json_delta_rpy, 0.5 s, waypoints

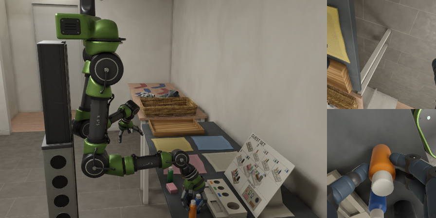R 430 -284 886, 0 0 -100, -88 48 0, 23, tips 0 -21 145, 12 18 147, -12 19 147. L 281 427 949, 33 35 -88, -94 6 -33, 126, tips 0 75 145, 12 -74 147, -12 -74 147. Base. Camera -13 -1257 1632, 28 92 -28, 96 -28 3

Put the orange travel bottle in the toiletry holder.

{"right": {"position": {"x": 8.6, "y": 8.5, "z": 88.2}, "grip": 0.06, "thumb": {"thumb_x": 0.0, "thumb_y": 11.6, "thumb_z": -3.6}, "index": {"index_x": 0.0, "index_y": -10.4, "index_z": -3.3}, "middle": {"middle_x": 0.0, "middle_y": -10.6, "middle_z": -3.2}}, "left": {"position": {"x": -0.2, "y": 0.1, "z": 0.0}}}
